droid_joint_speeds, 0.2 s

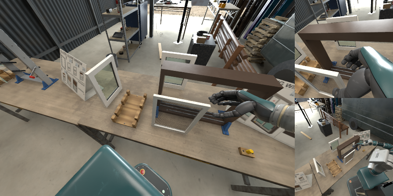R joints 93 69 -87 126 108 -37 46, 430 -39 303, -28 70 -66, 93 37 0, 60, tips 15 9 124, 21 84 126, 4 84 125, -12 85 122, -28 87 109. Torso joints 648. Base. Head 36 50. Camera 114 41 605, 51 38 -77, 59 -81 0

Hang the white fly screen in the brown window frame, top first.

[-0.93, 0.21, 0.20, -0.27, 1.24, 0.48, -1.48, 0.38, 0.000, 0.000, 0.000, 0.000, 0.000, 0.000, 0.000, 0.000, 0.000, 0.000, 0.000, 0.000, 0.000, 0.000, 0.000, 0.000, 0.000, 0.000, 0.00, 0.00, 0.00]
